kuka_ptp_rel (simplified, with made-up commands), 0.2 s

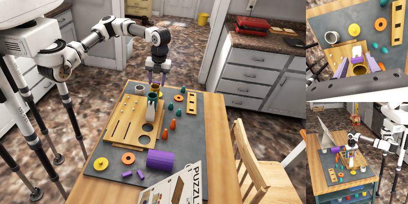R joints -73 103 77 110 73 98 50, 671 122 155, 0 0 -100, 100 0 0, 51. Torso joints 651. Base. Camera 748 -619 672, -9 75 -66, 98 17 7

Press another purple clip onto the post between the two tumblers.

PTP_REL {A1 1.47, A2 2.57, A3 -2.46, A4 -1.24, A5 -3.16, A6 1.64, A7 -3.09}
